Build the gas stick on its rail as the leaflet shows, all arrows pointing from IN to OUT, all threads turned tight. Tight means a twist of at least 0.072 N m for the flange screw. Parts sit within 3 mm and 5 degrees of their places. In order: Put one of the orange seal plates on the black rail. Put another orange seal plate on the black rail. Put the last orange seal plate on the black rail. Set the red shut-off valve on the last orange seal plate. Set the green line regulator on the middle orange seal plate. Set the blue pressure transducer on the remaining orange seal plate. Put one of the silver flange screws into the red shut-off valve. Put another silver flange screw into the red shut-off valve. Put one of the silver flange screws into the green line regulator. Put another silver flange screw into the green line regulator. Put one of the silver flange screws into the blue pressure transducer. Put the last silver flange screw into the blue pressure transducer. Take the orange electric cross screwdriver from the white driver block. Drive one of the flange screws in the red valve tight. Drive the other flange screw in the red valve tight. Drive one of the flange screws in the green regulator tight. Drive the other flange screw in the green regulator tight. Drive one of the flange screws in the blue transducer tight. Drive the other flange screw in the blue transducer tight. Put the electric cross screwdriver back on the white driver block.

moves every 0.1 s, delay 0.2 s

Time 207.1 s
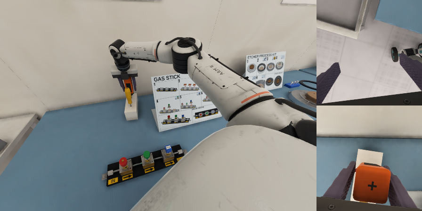C541 R452591397496596529599500514058e519523337 L359540198500600500576500565128e410488145 E459541

R500464500
R500463500
R500464499
R500466500
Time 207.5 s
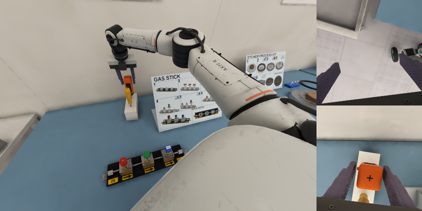C541 R452576397495595529599500514058e518517335 L359540198500600500576500565128e410488145 E459541

R499471500
R500479500
R500487500
R500494501
